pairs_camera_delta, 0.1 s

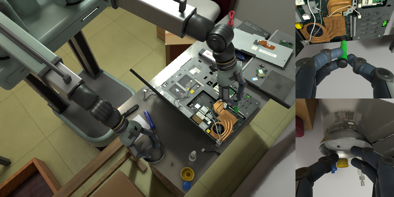R 16 189 802, 68 62 39, 50 -78 38, 20, tips 0 -19 146, 12 18 147, -12 18 147. L 306 3 761, 41 72 56, 80 -58 14, 6, tips 0 11 145, 12 -11 146, -12 -13 146. Camera 828, -10 -48 -87

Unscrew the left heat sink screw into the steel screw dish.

R: position x=+0 y=+0 z=+0 thumb thumb_x=+0 thumb_y=+0 thumb_z=+0 index index_x=+0 index_y=+0 index_z=+0 middle middle_x=+0 middle_y=+0 middle_z=+0 | L: position x=+3 y=+2 z=-3 rotation rx=+12.2 ry=+21.9 rz=+26.2 grip=-6 thumb thumb_x=+0 thumb_y=-15 thumb_z=-7 index index_x=+0 index_y=+12 index_z=-5 middle middle_x=+0 middle_y=+14 middle_z=-5
